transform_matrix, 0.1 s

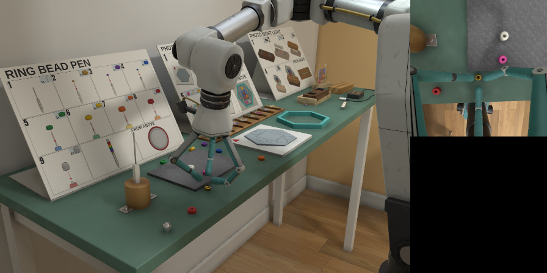R 426 90 7, 17 -5 -98, -34 -94 -1, 21, tips 0 -17 168, 15 9 168, -15 9 168. Camera -145 643 410, 68 -65 -34, -70 -72 0
matrix: 0.926 -0.340 0.167 0.426 -0.337 -0.940 -0.047 0.090 0.173 -0.013 -0.985 0.007; gripper: 0.021; thumb: 0.000 -0.017 0.168; index: 0.015 0.009 0.168; middle: -0.015 0.009 0.168

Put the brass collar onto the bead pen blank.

matrix: 0.926 -0.339 0.167 0.427 -0.336 -0.941 -0.046 0.089 0.173 -0.013 -0.985 0.002
